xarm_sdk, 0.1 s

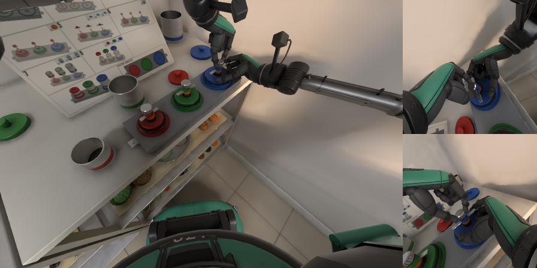R 588 -145 54, 22 86 -46, 97 -24 1, 45, tips 17 5 125, 15 88 125, 6 43 74, -10 40 66, -21 40 60. L 590 -135 93, 1 0 -100, -62 79 -1, 9, tips 19 -30 124, 15 -64 125, 7 -44 69, -10 -40 61, -21 -40 55. Base. Camera 181 -11 352, 49 -10 -87, -14 -99 4
right.set_servo_cartesian([587.6, -144.8, 53.9, 178.4, -62.8, 77.3])
right.set_gripper_position(402)
right.move_thumb(16.8, 5.3, 124.5)
right.move_index(15.4, 88.2, 125.4)
right.move_middle(6.4, 43.3, 73.8)
right.move_ring(-10.4, 39.9, 65.6)
right.move_little(-21.4, 39.6, 59.7)
left.set_servo_cartesian([590.2, -135.5, 92.7, -179.4, 0.4, -141.9])
left.set_gripper_position(78)
left.move_thumb(18.6, -30.3, 124.3)
left.move_index(15.0, -64.4, 125.1)
left.move_middle(6.8, -43.7, 69.4)
left.move_ring(-9.6, -40.2, 61.3)
left.move_little(-20.8, -39.8, 55.3)
base.move(0.0, 0.0, 0.0)

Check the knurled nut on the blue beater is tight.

right.set_servo_cartesian([587.8, -143.4, 45.9, 180.1, -63.3, 75.6])
right.set_gripper_position(393)
right.move_thumb(9.9, 6.3, 123.6)
right.move_index(14.7, 88.5, 125.4)
right.move_middle(6.4, 43.4, 73.7)
right.move_ring(-10.0, 39.3, 65.8)
right.move_little(-20.9, 39.6, 59.0)
left.set_servo_cartesian([591.1, -136.6, 92.2, -179.5, 0.4, -151.4])
left.set_gripper_position(0)
left.move_thumb(18.3, -67.3, 107.3)
left.move_index(22.0, -29.6, 108.2)
left.move_middle(6.8, -43.7, 66.4)
left.move_ring(-9.6, -40.2, 58.3)
left.move_little(-20.8, -39.8, 53.3)
base.move(0.0, -0.1, 0.0)
